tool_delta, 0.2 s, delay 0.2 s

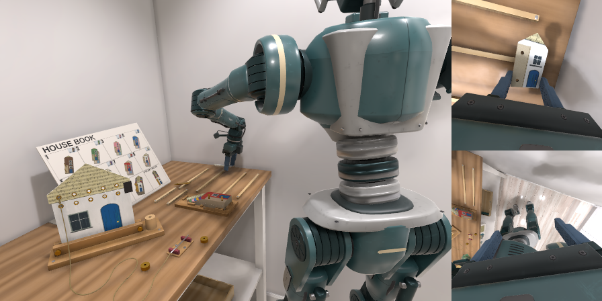R 436 -40 867, 0 100 0, 100 0 9, 110. L -4 403 1157, -21 97 11, 45 -1 89, 56. Base. Camera 438, -1 27 96, 100 5 0

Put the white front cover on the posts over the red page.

R500500500 L461434483501500500490
